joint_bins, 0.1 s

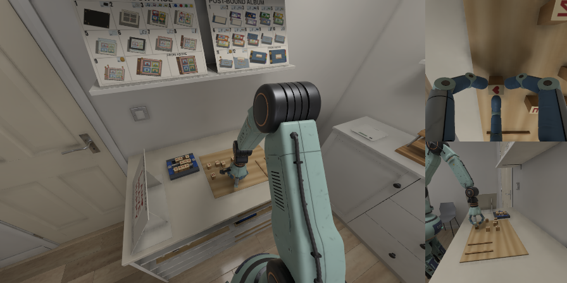R joints 16 34 116 4 26 14, 421 -121 33, 0 0 -100, 84 -55 0, 32, tips 0 -24 132, 21 12 132, -21 12 132. Torso joints 311. Base. Camera 47 177 722, 70 -29 -65, -39 -92 0

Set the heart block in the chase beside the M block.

128 128 128 128 128 128 48 128 132 128 125 126 128 131 126 128 128 128 128 128
